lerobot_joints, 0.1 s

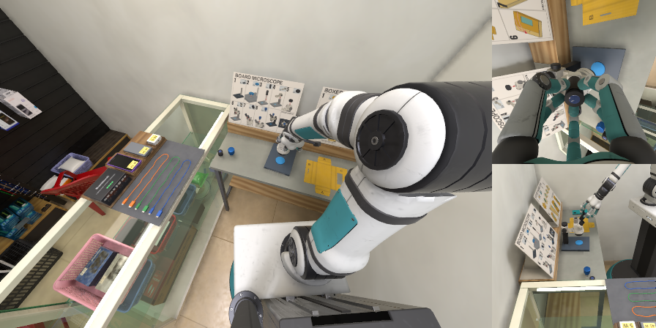R joints 2 2 135 -55 16 -51, 548 -72 253, 52 -25 -82, -7 94 -33, 34, tips 0 -24 146, 23 -7 146, 15 21 145, -15 21 146, -23 -8 146. Torso joints 762. Base. Camera 14 183 847, 57 -3 -82, -5 -100 0
{"j1.pos": 1.8, "j2.pos": 2.3, "j3.pos": 135.1, "j4.pos": -55.1, "j5.pos": 16.4, "j6.pos": -51.4, "grip.pos": 22, "thumb_x.pos": 0.0, "thumb_y.pos": -24.4, "thumb_z.pos": 145.9, "index_x.pos": 22.7, "index_y.pos": -7.4, "index_z.pos": 145.9, "middle_x.pos": 14.6, "middle_y.pos": 20.7, "middle_z.pos": 145.4, "ring_x.pos": -15.1, "ring_y.pos": 20.7, "ring_z.pos": 145.9, "little_x.pos": -23.2, "little_y.pos": -7.8, "little_z.pos": 145.9, "t1.pos": 761.6, "forward.pos": 0.0, "left.pos": 0.0, "turn_left.pos": 0.0}

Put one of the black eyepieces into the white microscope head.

{"j1.pos": 1.1, "j2.pos": -0.3, "j3.pos": 135.9, "j4.pos": -50.7, "j5.pos": 17.9, "j6.pos": -55.5, "grip.pos": 30, "thumb_x.pos": 0.0, "thumb_y.pos": -30.4, "thumb_z.pos": 147.0, "index_x.pos": 29.7, "index_y.pos": -9.4, "index_z.pos": 146.9, "middle_x.pos": 18.6, "middle_y.pos": 25.7, "middle_z.pos": 146.4, "ring_x.pos": -18.1, "ring_y.pos": 25.7, "ring_z.pos": 146.9, "little_x.pos": -29.2, "little_y.pos": -9.8, "little_z.pos": 146.9, "t1.pos": 761.7, "forward.pos": 0.0, "left.pos": 0.0, "turn_left.pos": 0.0}
